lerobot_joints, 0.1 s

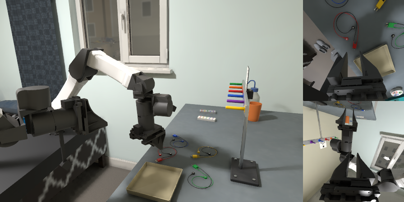R joints 49 13 130 -52 84 -2, 389 99 203, 57 82 -3, -82 57 -3, 20. L joints 13 43 71 63 93 -112, 536 243 67, 6 4 -100, 82 -57 2, 36. Camera 670 -456 446, -21 94 -28, 98 21 -2
{"right_j1.pos": 48.6, "right_j2.pos": 13.3, "right_j3.pos": 130.2, "right_j4.pos": -51.6, "right_j5.pos": 83.6, "right_j6.pos": -2.0, "right_grip.pos": 27, "left_j1.pos": 12.8, "left_j2.pos": 43.2, "left_j3.pos": 70.8, "left_j4.pos": 63.4, "left_j5.pos": 93.1, "left_j6.pos": -111.8, "left_grip.pos": 48}

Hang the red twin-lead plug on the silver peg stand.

{"right_j1.pos": 48.3, "right_j2.pos": 14.4, "right_j3.pos": 130.8, "right_j4.pos": -55.2, "right_j5.pos": 82.8, "right_j6.pos": -3.1, "right_grip.pos": 27, "left_j1.pos": 12.8, "left_j2.pos": 44.3, "left_j3.pos": 69.4, "left_j4.pos": 63.7, "left_j5.pos": 92.9, "left_j6.pos": -114.4, "left_grip.pos": 48}
